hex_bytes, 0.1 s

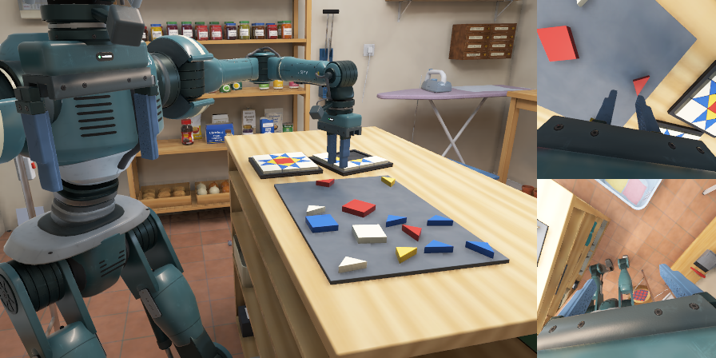R -174 123 416, 0 100 0, -54 0 -84, 110. L 167 297 980, 1 100 0, -50 0 86, 34. Base. Camera 376, -1 33 94, 100 2 0

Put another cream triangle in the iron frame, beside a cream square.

80080080080080080000092573D80A7F87FE7EBB1B800800800
